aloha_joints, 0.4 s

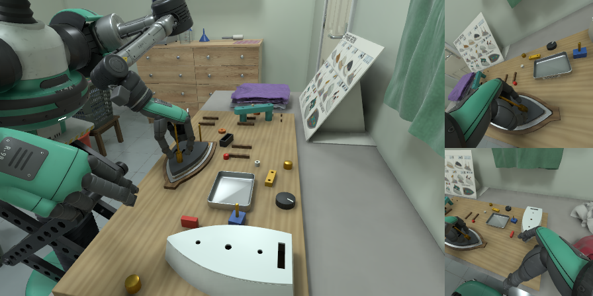R joints 145 105 -120 125 -76 67 -144, 419 -288 153, -17 57 -80, 98 2 -20, 96, tips 15 -9 124, 24 102 126, 7 103 125, -10 40 66, -21 39 60. L joints 118 9 -105 112 69 -97 133, 444 -43 71, 5 -2 -100, -87 -49 -3, 13, tips 15 -27 125, 15 -66 126, 6 -43 74, -10 -40 66, -21 -39 60. Torso joints 174. Base. Camera 669 -532 364, -21 85 -48, 98 21 -4
[2.053, 0.155, -1.839, 1.946, 1.198, -1.690, 2.313, 0.13, 0.015, -0.027, 0.125, 0.015, -0.066, 0.126, 0.006, -0.043, 0.074, -0.010, -0.040, 0.066, -0.021, -0.039, 0.060, 2.522, 1.831, -2.096, 2.189, -1.328, 1.174, -2.514, 1.00, 0.015, -0.009, 0.124, 0.024, 0.102, 0.126, 0.007, 0.103, 0.125, -0.010, 0.040, 0.066, -0.021, 0.039, 0.060, 0.174, 0.000, 0.000, 0.000]

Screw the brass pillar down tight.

[1.956, -0.054, -1.786, 1.549, 1.520, -2.004, 2.835, 0.13, 0.015, -0.027, 0.125, 0.016, -0.066, 0.126, 0.006, -0.043, 0.074, -0.010, -0.040, 0.066, -0.021, -0.039, 0.060, 2.523, 1.831, -2.095, 2.190, -1.327, 1.174, -2.511, 1.00, 0.015, -0.009, 0.124, 0.024, 0.103, 0.126, 0.006, 0.103, 0.125, -0.010, 0.040, 0.066, -0.021, 0.039, 0.060, 0.174, 0.000, 0.000, 0.000]
